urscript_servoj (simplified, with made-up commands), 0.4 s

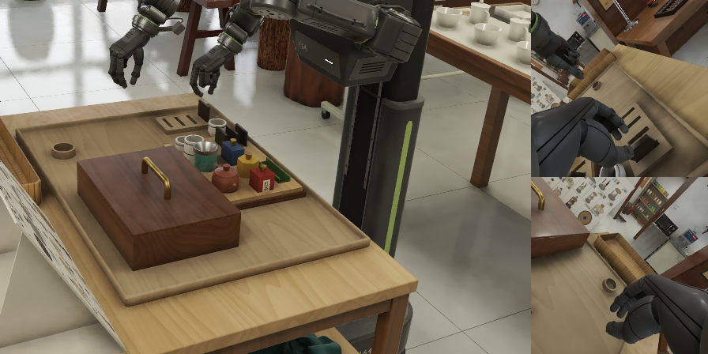R joints 117 29 -121 100 75 -51 70, 583 -80 949, 0 1 -100, 98 17 0, 13, tips 12 26 105, 20 52 106, 5 52 105, -8 33 55, -17 33 50. L joints 111 -4 -110 117 67 -81 125, 374 -101 893, 0 1 -100, -100 1 0, 16, tips 12 -25 105, 20 -54 106, 5 -53 106, -9 -34 55, -18 -33 50. Torso joints 643. Base. Camera 1220 1520 1614, -48 -75 -46, -86 50 9
right: servoj([2.0431, 0.5069, -2.1189, 1.7461, 1.3010, -0.8826, 1.2164])
right: rq_move(215)
right: set_thumb([0.012, 0.026, 0.105])
right: set_index([0.020, 0.052, 0.106])
right: set_middle([0.005, 0.052, 0.105])
right: set_ring([-0.008, 0.033, 0.055])
right: set_little([-0.017, 0.033, 0.050])
left: servoj([1.9449, -0.0765, -1.9248, 2.0412, 1.1697, -1.4087, 2.1853])
left: rq_move(204)
left: set_thumb([0.012, -0.025, 0.105])
left: set_index([0.020, -0.054, 0.106])
left: set_middle([0.005, -0.053, 0.106])
left: set_ring([-0.009, -0.034, 0.055])
left: set_little([-0.018, -0.033, 0.050])
set_torso([0.643])
set_base([0.000, 0.000, 0.0000])

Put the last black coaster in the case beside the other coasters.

right: servoj([2.0425, 0.5073, -2.1192, 1.7467, 1.2997, -0.8819, 1.2174])
right: rq_move(216)
right: set_thumb([0.012, 0.027, 0.105])
left: servoj([1.9284, -0.0768, -1.9268, 2.0387, 1.1525, -1.4141, 2.1881])
left: rq_move(202)
left: set_thumb([0.012, -0.024, 0.105])
left: set_middle([0.005, -0.054, 0.106])
left: set_ring([-0.009, -0.033, 0.055])
